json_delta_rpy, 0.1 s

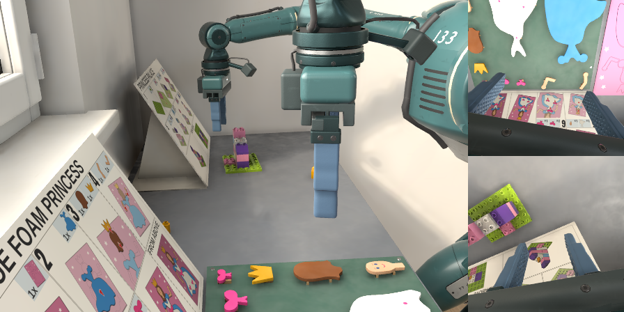R 557 -274 148, 0 -1 -100, -2 100 -1, 52. L 287 384 269, 0 0 -100, 0 100 0, 110. Base. Camera 281 865 461, 20 -93 -32, -98 -19 -4

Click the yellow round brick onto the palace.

{"base": {"forward": 0.9, "left": 2.5, "turn_left": 0.4}}
